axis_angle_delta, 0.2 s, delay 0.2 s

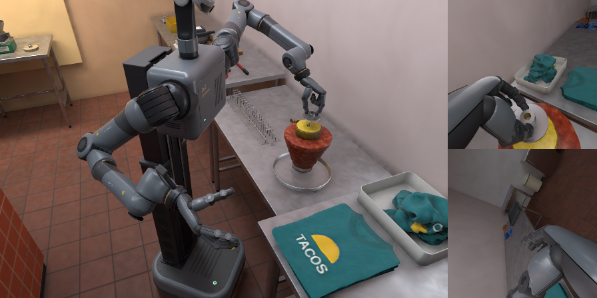R 359 -426 1200, 92 39 8, 38 -82 -42, 96, tips 17 -13 122, 29 106 123, 6 107 125, -18 107 121. L 447 249 1127, 3 -38 -92, -99 -13 2, 11, tips 17 -28 123, 25 -66 125, 6 -45 64, -14 -42 57. Base. Camera 538 -882 1775, -31 73 -61, 93 37 -2

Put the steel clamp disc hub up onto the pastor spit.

right position: 0.0 0.0 0.0
left position: -0.2 -0.1 -1.8; rotation: -0.34 0.80 -0.50 0.2; gripper: 0.0; thumb: 0.3 -1.4 -0.4; index: -0.1 1.4 -0.4; middle: 0.0 0.0 0.0; ring: 0.0 0.1 0.1
base: 0.0 0.0 0.0
